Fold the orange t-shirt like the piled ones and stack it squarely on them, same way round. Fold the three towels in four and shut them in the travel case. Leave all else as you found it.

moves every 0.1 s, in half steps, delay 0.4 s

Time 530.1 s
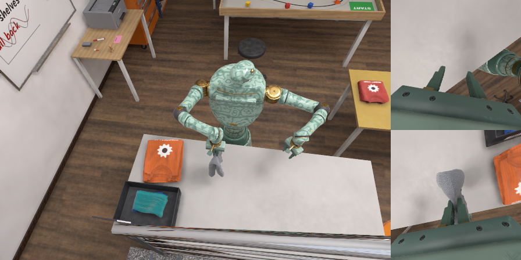C558 R503855425498600492402500519008e450813478 L616878433483598497452494588051e672836489

R495498504498500499500 B493474527
B492467534
B491461541
B490455546
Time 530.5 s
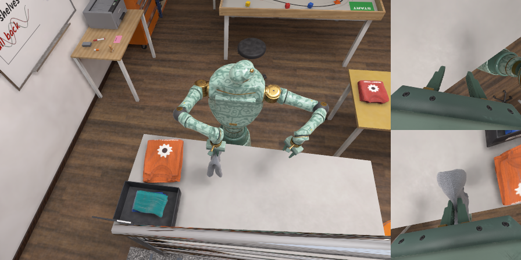C558 R503855426498600492402500517008e450813477 L617878436483598497450494586051e672836492

R499498502500498500500 B488450551
B488447555
B488445558
R500500500 B487443559
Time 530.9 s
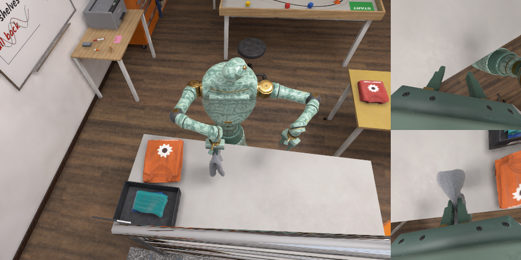C558 R502855428500600491400500507008e444813474 L614878450483598495441494581051e664836510

B487443560
B487443559
B488445557
B488448554
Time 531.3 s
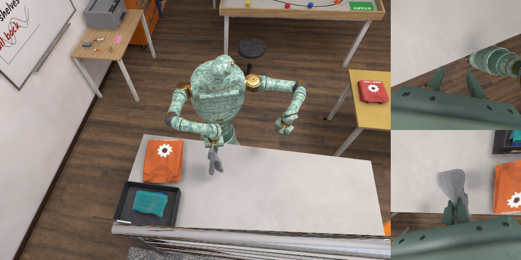C558 R501855431501600491400500491008e437813467 L608878471484598492429494570051e648836537

B489452550
B490456545
B491462540
B492469533
